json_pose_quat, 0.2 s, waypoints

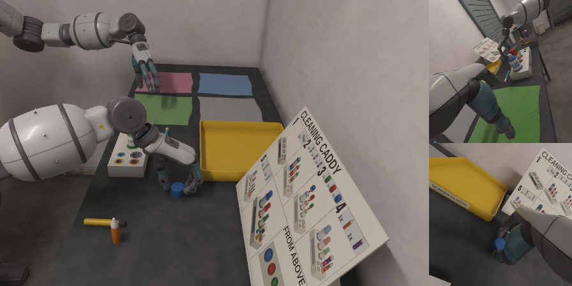R 837 -185 31, 1 0 -100, 100 -1 1, 35, tips 21 28 153, 30 84 154, 6 83 154. L 684 320 97, 14 -22 -97, -48 84 -26, 119, tips 21 14 152, 30 -130 154, 6 -130 154. Base. Camera 881 -876 611, 6 84 -54, 100 -3 6
{"right": {"position": [0.837, -0.185, 0.031], "rotation": [0.002, 0.712, 0.702, 0.004], "gripper": 0.035, "thumb": [0.021, 0.028, 0.153], "index": [0.030, 0.084, 0.154], "middle": [0.006, 0.083, 0.154]}, "left": {"position": [0.684, 0.320, 0.097], "rotation": [0.038, -0.254, 0.958, -0.126], "gripper": 0.119, "thumb": [0.021, 0.014, 0.152], "index": [0.030, -0.130, 0.154], "middle": [0.006, -0.130, 0.154]}, "base": [0.000, 0.000, 0.000]}

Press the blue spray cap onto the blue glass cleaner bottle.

{"right": {"position": [0.837, -0.185, 0.030], "rotation": [0.001, 0.713, 0.701, 0.009], "gripper": 0.017, "thumb": [0.022, 0.038, 0.151], "index": [0.029, 0.078, 0.153], "middle": [0.006, 0.079, 0.153]}, "left": {"position": [0.684, 0.321, 0.097], "rotation": [0.039, -0.257, 0.958, -0.125]}}
